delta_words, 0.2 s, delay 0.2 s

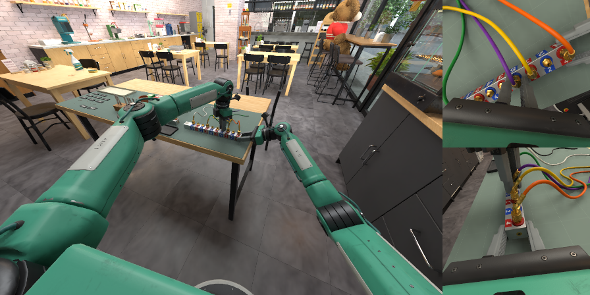R 100 449 624, -86 38 35, 38 0 92, 35. L 7 420 668, 0 100 0, 43 0 -90, 15. Camera 470, 0 64 77, 100 0 0

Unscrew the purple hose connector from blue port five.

R right 0 close 10 L right 0 ccw 47 close 7
